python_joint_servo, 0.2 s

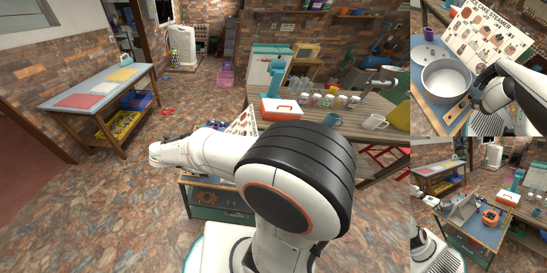R joints -56 10 122 -63 85 122, 407 244 98, 15 1 -99, 38 -92 5, 38, tips 22 37 177, 34 96 178, 9 96 178, -14 57 94, -30 55 85. Torso joints 420. Base. Camera 21 168 730, 70 9 -70, 13 -99 0
arm.servo_j([-0.979, 0.167, 2.137, -1.103, 1.483, 2.131])
arm.gripper.move(0.038)
arm.move_thumb(0.022, 0.037, 0.177)
arm.move_index(0.034, 0.096, 0.178)
arm.move_middle(0.009, 0.096, 0.178)
arm.move_ring(-0.014, 0.057, 0.094)
arm.move_little(-0.030, 0.055, 0.085)
torso.move(0.420)
base.move(0.000, 0.000, 0.000)

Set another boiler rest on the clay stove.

arm.servo_j([-0.972, 0.216, 2.155, -1.100, 1.421, 2.193])
arm.gripper.move(0.026)
arm.move_thumb(0.022, 0.042, 0.177)
arm.move_index(0.034, 0.090, 0.178)
arm.move_middle(0.009, 0.091, 0.178)
arm.move_little(-0.030, 0.055, 0.084)
